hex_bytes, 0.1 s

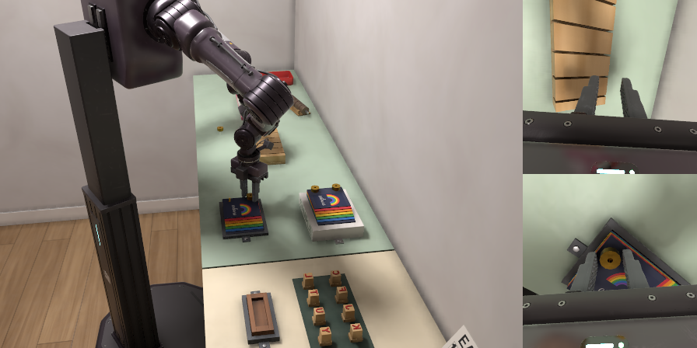R -48 869 1342, 0 100 0, 78 0 -62, 33. L 13 787 1680, 46 85 25, 86 -50 12, 28. Base. Camera 913, -1 51 86, 100 2 0

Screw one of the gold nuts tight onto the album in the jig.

7F880480B7F080355BB43800800800800800800BF8800800800
